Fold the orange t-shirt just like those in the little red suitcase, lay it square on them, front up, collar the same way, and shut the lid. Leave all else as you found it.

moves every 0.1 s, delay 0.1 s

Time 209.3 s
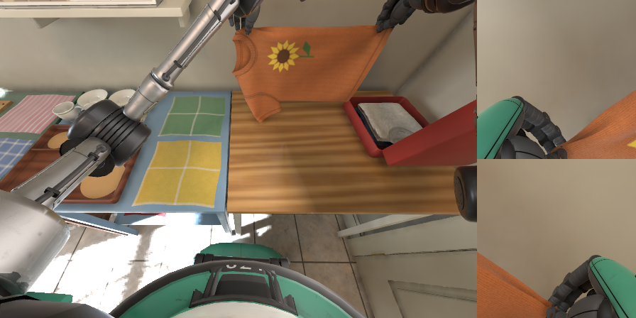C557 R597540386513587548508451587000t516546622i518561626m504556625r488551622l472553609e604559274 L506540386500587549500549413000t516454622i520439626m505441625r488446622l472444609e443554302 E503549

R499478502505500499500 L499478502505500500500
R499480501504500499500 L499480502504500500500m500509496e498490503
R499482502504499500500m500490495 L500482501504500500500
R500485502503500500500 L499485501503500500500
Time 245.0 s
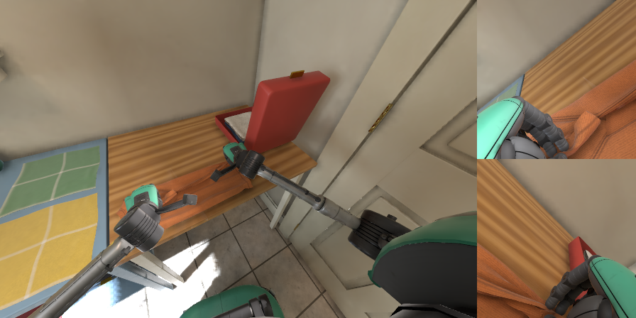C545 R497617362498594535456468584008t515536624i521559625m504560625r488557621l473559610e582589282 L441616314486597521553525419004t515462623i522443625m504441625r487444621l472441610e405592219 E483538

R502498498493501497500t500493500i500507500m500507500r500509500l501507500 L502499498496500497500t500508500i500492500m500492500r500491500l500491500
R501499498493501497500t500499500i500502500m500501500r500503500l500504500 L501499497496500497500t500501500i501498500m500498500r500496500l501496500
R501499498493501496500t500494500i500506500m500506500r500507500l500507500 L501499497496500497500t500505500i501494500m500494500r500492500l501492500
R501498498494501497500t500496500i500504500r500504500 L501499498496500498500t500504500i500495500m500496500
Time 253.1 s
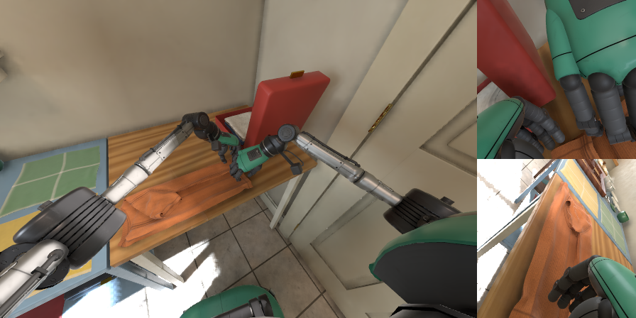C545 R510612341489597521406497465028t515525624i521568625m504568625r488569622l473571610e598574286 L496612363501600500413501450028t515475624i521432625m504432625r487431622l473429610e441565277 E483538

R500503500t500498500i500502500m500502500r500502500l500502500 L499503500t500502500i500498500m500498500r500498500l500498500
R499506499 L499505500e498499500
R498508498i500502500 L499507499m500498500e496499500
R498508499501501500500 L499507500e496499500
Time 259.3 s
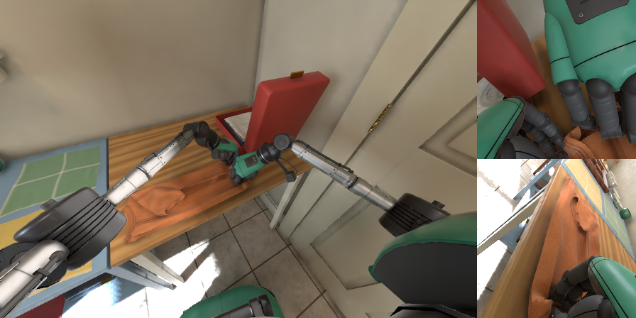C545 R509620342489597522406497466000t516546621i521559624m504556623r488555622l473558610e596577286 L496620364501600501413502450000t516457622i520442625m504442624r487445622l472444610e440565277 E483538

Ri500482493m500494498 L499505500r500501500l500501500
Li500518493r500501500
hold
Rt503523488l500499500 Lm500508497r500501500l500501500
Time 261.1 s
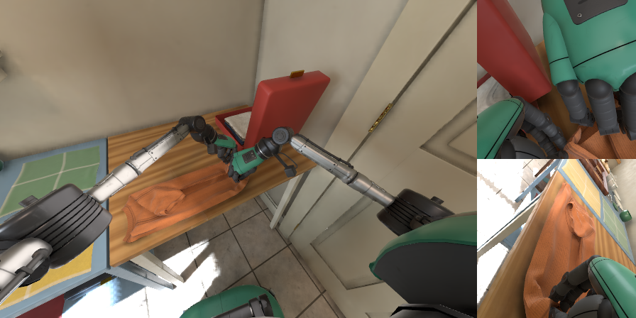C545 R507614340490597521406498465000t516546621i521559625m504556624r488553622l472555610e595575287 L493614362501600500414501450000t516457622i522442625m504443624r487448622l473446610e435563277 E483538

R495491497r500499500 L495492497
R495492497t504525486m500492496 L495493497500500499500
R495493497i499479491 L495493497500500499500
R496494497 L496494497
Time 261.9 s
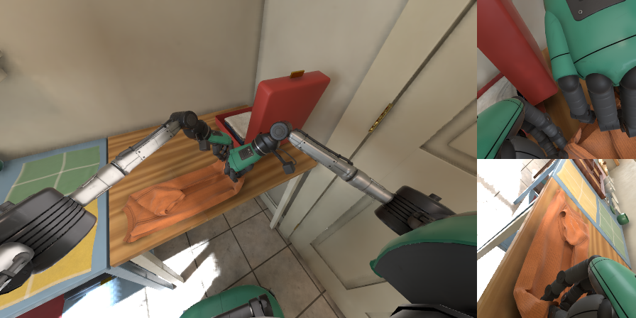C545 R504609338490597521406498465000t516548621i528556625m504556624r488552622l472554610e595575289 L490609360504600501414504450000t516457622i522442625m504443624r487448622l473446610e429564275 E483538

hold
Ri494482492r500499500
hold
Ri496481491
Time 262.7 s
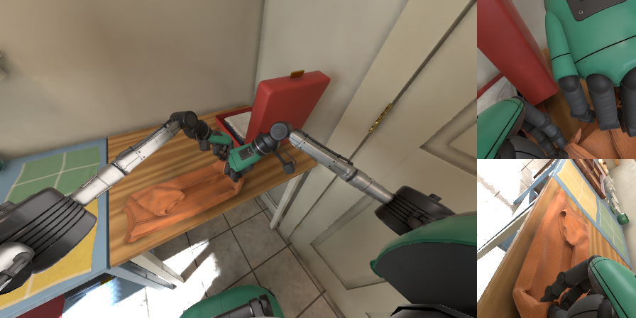C545 R504609338490597521406498465000t517548621i528555625m504556625r488551622l472553610e595575289 L490609360504600501414504450000t516457622i522442625m504443624r487448622l473446610e429564275 E483538

R501501501i491484493 L501501500
R503504502 L504503501
R505507503i495482492 L506506502
R506509503501500501500i498480491 L507508503500500501500
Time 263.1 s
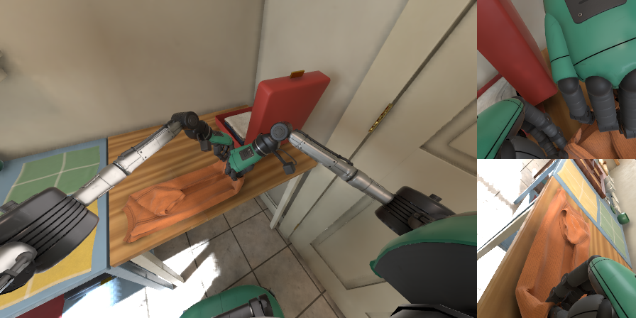C545 R505610339490597521406498465000t514549621i521557626m503556625r488551622l472553610e595575288 L491610361504600501414504450000t516457622i522442625m504443624r487448622l473446610e430564275 E483538

R506509503 L507510503
R506510503 L507510503500500502500
R505511503t506523487 L506511503
R505511503 L506510503
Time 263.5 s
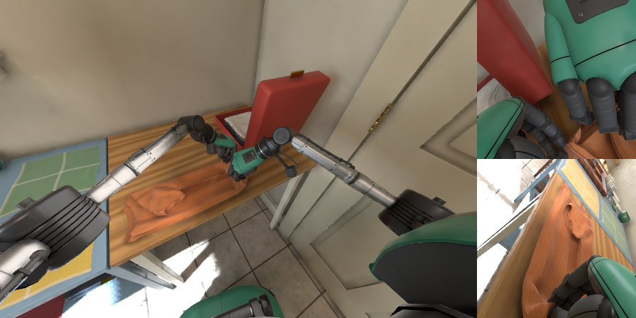C545 R507614340489597522406498465000t513549621i519557626m502556625r488551622l472553610e596575287 L494614362502600501413502450000t516457622i522442625m504443624r487448622l473446610e434564276 E483538

R504509502 L505510502
R503508502 L503509501e505498502
R503505501t506519489i501482492m502492496r500501500 L502506501e503496502
R503501501500499501500t504507497i501489496m502495498r500503500l500502500 Le502497502
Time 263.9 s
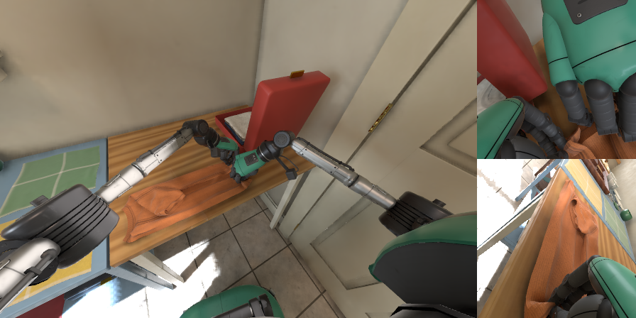C545 R509618341489597522406498465000t513549621i519557626m502556625r488551622l472553610e596576286 L496618363501600501414502450000t516457622i522442625m504443624r487448622l473446610e438564277 E483538

R503498501t502488503i501501499m502503500r500508500l500509500 L500500500
R503497502499499501500t501485504i499502500r500508500
R503496501499499501500t501482504i499503500m501505500r500508500l500505500
R502496501500498501500t501487502i499505500r500505500l500504500
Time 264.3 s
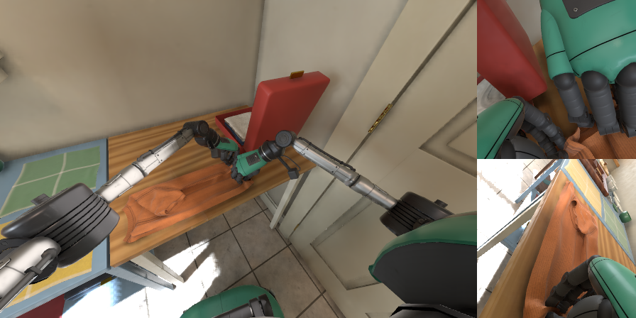C545 R510618342488597521407496464006t515538624i521559625m504559625r488558621l472561610e596576286 L496618363502600501414502450000t516457622i522442625m504443624r487448622l473446610e438563277 E483538

R502496501t500493500i500505499m500505500r500505500l500505500
R502496501500499501500t500498500i500504500
R503496501499499501500t500498500i500504500m500504500r500504500l500505500
R503497501r500503500
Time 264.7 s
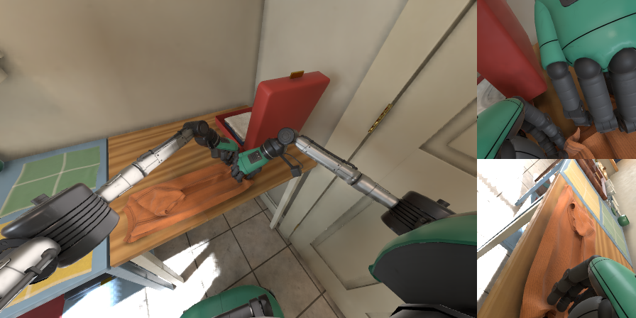C545 R511616342486597521408495462020t515529625i521564625m504564625r488564622l472566610e597575286 L496618363502600501414502450000t516457622i522442625m504443624r487448622l473446610e438563277 E483538

R503497502500499501500t500495500i500505500m500505500r500506500l501506500
R503497501500498501500t500497500i500503500m500503500r500503500l500503500
R503497501t500496500i500504500m500504500r500504500l500505500
R503498501499499501500l500502500
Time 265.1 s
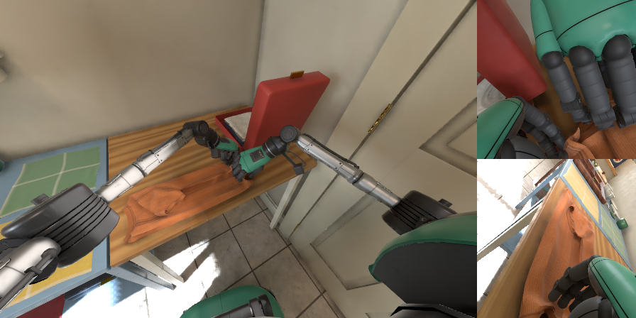C545 R512615343484597520409494460028t515525625i521569625m504569625r488569622l472571610e597575286 L496618363502600501414502450000t516457622i522442625m504443624r487448622l473446610e438563277 E483538

R502500501499499501500t500495500i500504500m500504500r500505500l500505500
R502500501t500497500r500503500l500502500
R502500501500498501500t500495500i500504500m500504500r500504500l500504500
R503500501t500494500i500506500m500506500r500506500l500506500
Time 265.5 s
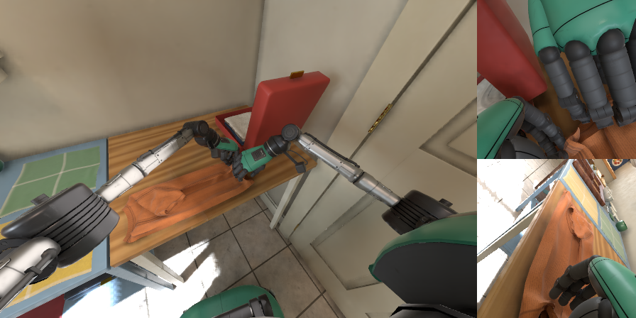C545 R513615343483597519409492459036t515521625i521572625m504572625r487573622l472575610e597575286 L496618363502600501414502450000t516457622i522442625m504443624r487448622l473446610e438563277 E483538

R502500500
hold
hold
hold
R499502500
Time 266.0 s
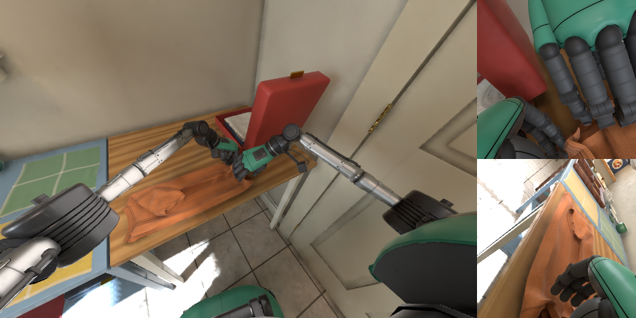C545 R514615343482597519410492458047t515516625i521578625m504578625r487579622l472580610e597575286 L496618363502600501414502450000t516457622i522442625m504443624r487448622l473446610e438563277 E483538

R498505500499499501500
R497507500
R497507500
R498504500500500501500
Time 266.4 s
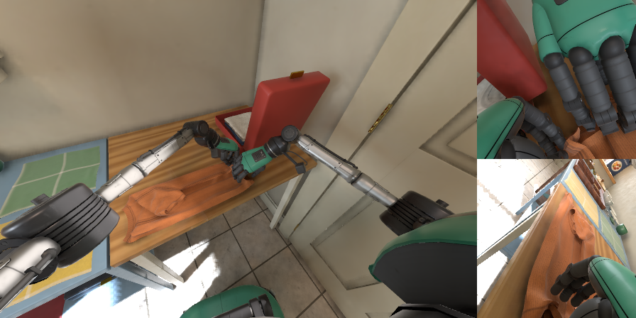C545 R513617343481597518410490457047t515516625i521578625m504578625r487579622l472581610e596576286 L496618363502600501414502450000t516457622i522442625m504443624r487448622l473446610e438563277 E483538

hold
hold
hold
R500501500
R499502500
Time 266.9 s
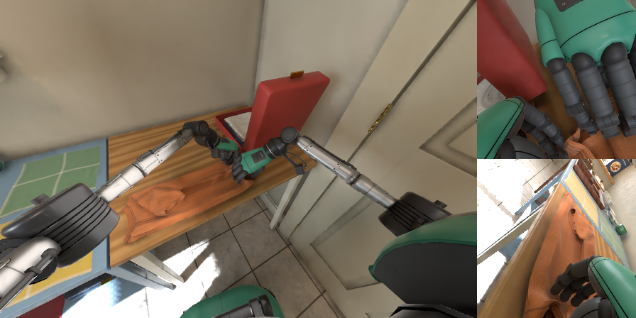C545 R512617343480596518410489457047t515516625i521578625m504578625r487579622l472581610e596576286 L496618363502600501414502450000t516457622i522442625m504443624r487448622l473446610e438563277 E483538

R499503501
R499503501
R499503501
R500503500
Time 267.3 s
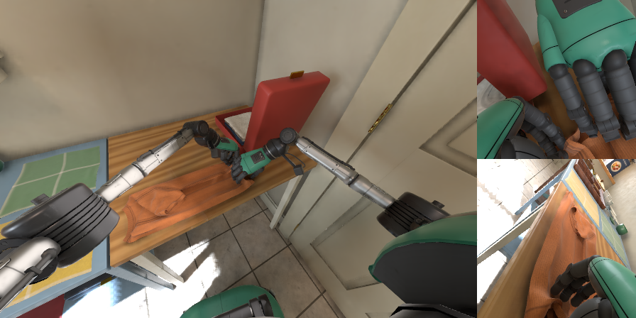C545 R512619344480596518410490457047t515516625i521578625m504578625r487579622l472581610e595577286 L496618363502600501414502450000t516457622i522442625m504443624r487448622l473446610e438563277 E483538

R500503500
R500503500
R499504501t500499500
hold
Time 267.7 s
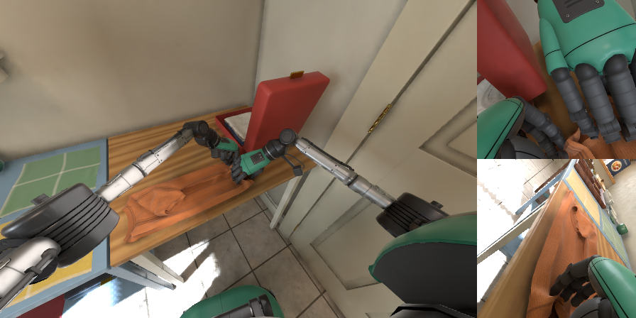C545 R512620344480596518410490457047t515516625i521578625m504578625r487579622l472581610e595577286 L496618363502600501414502450000t516457622i522442625m504443624r487448622l473446610e438563278 E483538

hold
Rt500499500
hold
hold
R500503500
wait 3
Rt500501500i500499500r500495500l500496500
R499504500t501513498i500493499m500496499r500494500l500494500
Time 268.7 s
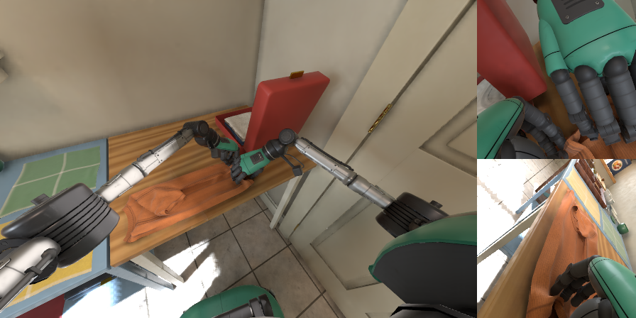C545 R512620344481596518410490457048t515515624i521578625m504578625r487579622l472581610e595577286 L496618363502600501414502450000t516457622i522442625m504443624r487448622l473446610e438563278 E483538

Rt502526494i500487498m500493498
R498504499499500501500t503537489i500482496m500490497r500497500
R498502499t503529490i500484496m500490498r500496500l500496500
R498501499499500501500t501513496i500488498m500492499r500493500l500493500
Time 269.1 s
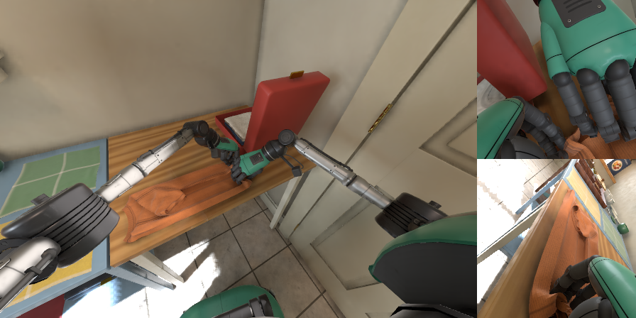C545 R511620344480596518410489457017t516538620i521567624m504571623r487573622l472575610e595577286 L496618363502600501414502450000t516457622i522442625m504443624r487448622l473446610e438563277 E483538

R498502499t501507498i499490498m500493500r500492500l500492500
R498503499500499501500t500504500i499491499m500495500r500493500l501493500
Rm500495500r500494500l501495500
R498503499t500502501i500494499l500496500
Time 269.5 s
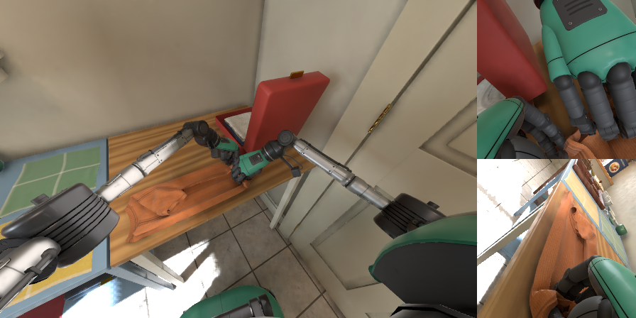C545 R510621344479596517411488457003t517545618i520561623m504564623r487565622l472567610e594578286 L496618363501600501414502450000t516457622i522442625m504443624r487448622l473446610e438563278 E483538

R498503499500500500500t501505499i500493498m500496500r500496500l500496500
R498504499t501504499i500494499
R498504499499500501500t502512495i500490497m500495499r500497500l500497500
R498503499
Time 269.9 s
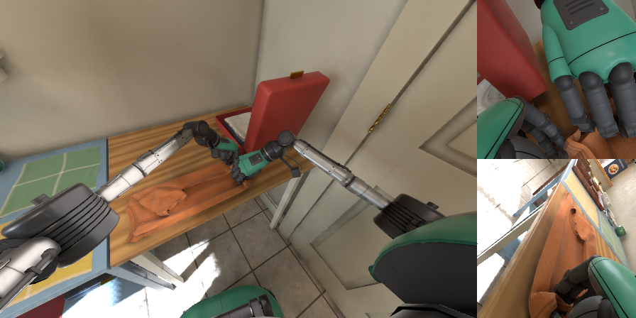C545 R510620343478596517411487456002t516543620i520560624m504561624r487560622l472562610e594578286 L496618363502600501414502450000t516457622i522442625m504443624r487448622l473446610e438563278 E483538

R498503499t503519492i500487496m500493498r500498500
R497504498t503520491i500486495
R497504498500499500500t503521490i500485494m501492497r500498500l500498500
R498504498t503521489i499483494r500498500
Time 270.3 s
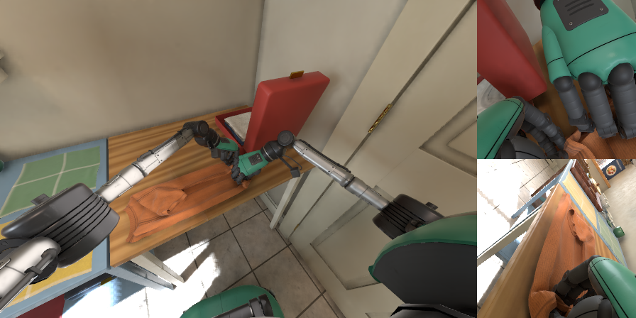C545 R509620343477596516411486457001t516544620i521559624m504560624r487558622l472560610e594578286 L496618363502600501414502450000t516457622i522442625m504443624r487448622l473446610e438563278 E483538

R498504498m501491497r500498500l500498500
R498504498499500501500t502521489
Rt503522488i500482493r500498500l500498500
Rt503523488i500482493m500491496
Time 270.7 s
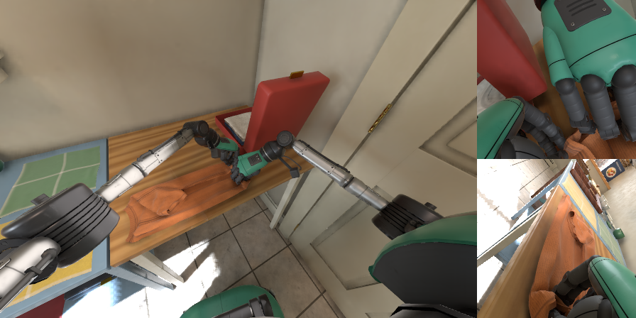C545 R508620342476596516411485456000t516544621i520559625m505559625r487556622l472558610e593579286 L496618363502600501414502450000t516457622i522442625m504443624r487448622l473446610e438563278 E483538

R499503499
Rr500499500
R500504499t502524488
Rl501499500
Ri498482493m500490496
Rr500499500
hold
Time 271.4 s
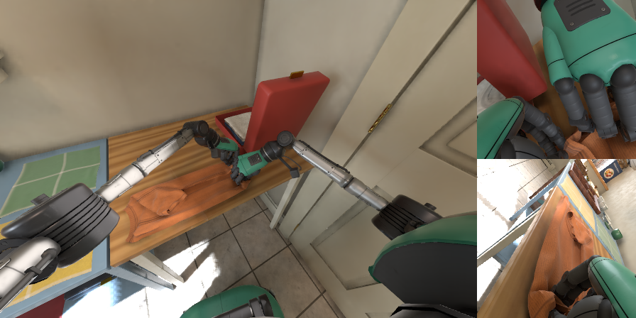C545 R508620342475596515412484456000t516544621i520559625m504559625r487554622l473555610e593579286 L496618363502600501414502450000t516457622i522442625m504443624r487448622l473446610e438563278 E483538

Ri500480492
Rt503524487l500499500
Rr500499499
R500504499500500499500t503525487
hold
R499502498m501490495 L499498500
R498497497500500498500 L498495499499501501500
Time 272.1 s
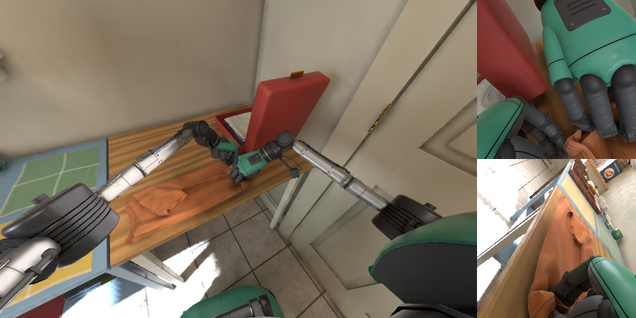C545 R508620342475596516411484456000t517544621i521559625m504558625r487553621l473554610e593579286 L496618363502600501414502450000t516457622i522442625m504443624r487448622l473446610e438563278 E483538

R497493497501500497500m501489495 L497492499
R497489497501501497500r500499500 L498490498
R496487496501501498500t501518492i498484494m500491497 L496489497
R495486495501500498500t500510496i499488496m500494498 L495489496
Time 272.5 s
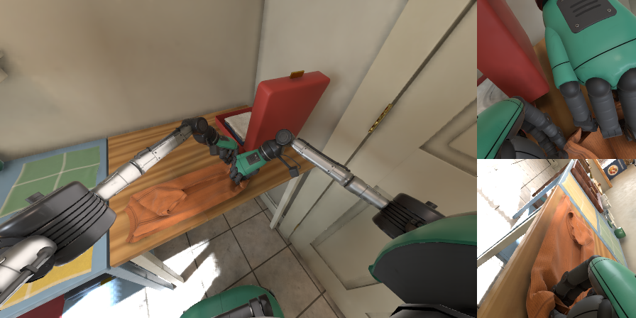C545 R507618341479596516411487457000t517544621i522559626m505558625r487553621l473554610e594578286 L495616363501600500413501451000t516457622i522442625m504443624r487448622l473446610e437562277 E483538

R494486495501500498500t500508498i499489497 L494489496
R493486495501500498500t500509497l500499500 L493488496500500499500
R491486495r500499500 L491487495500500498500
R490486494501500498500t500511496i499489496m500494498 L490487494
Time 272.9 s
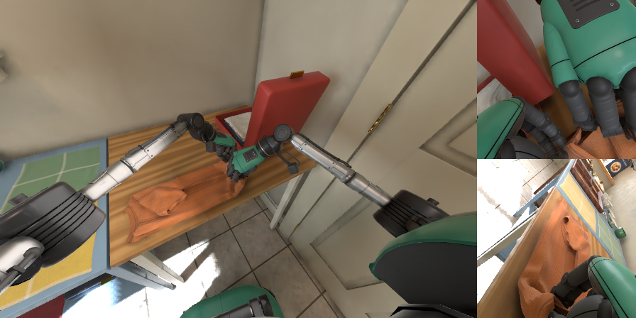C545 R505612339481597518410491457001t517542623i521558626m504557626r487552621l473554610e594576287 L492611361501600501413501450000t516457622i522442625m504443624r487448622l473446610e432562277 E483538

R489486493 L489487493500500499500
R488485493501500498500 L488486493501500499500
R487485493l500499500 L488486493501500498500
R487485493501500498500 L487485493
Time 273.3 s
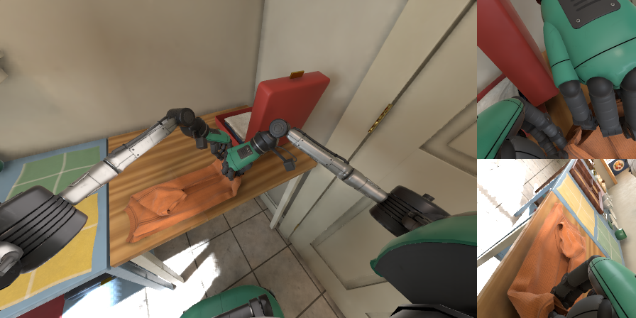C545 R501606337484597519410494457000t516542623i521558626m504557626r487551621l473553610e592576290 L488605359503600502413503450000t516457622i522442625m504443624r487448622l473446610e425562275 E483538

R487486492 L486486492500500499500
R486485492501500498500 L486485492501500499500
R486486492500500498500 L486486492501500498500
R486486492500500498500 L487486492
